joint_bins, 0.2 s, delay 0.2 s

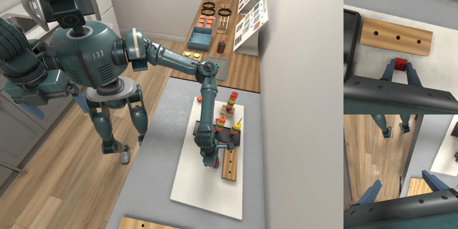R joints 140 7 -108 72 -41 98 -120, 417 -2 1292, 0 0 -100, 0 100 0, 110. L joints 70 64 -86 82 -120 73 88, 511 492 888, 17 34 -93, 89 -46 0, 31. Torso joints 438. Base. Camera 742 250 1659, -57 9 -81, 18 98 -1

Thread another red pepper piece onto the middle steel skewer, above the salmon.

128 128 128 128 128 128 128 255 132 131 130 133 129 134 127 62 128 128 128 128
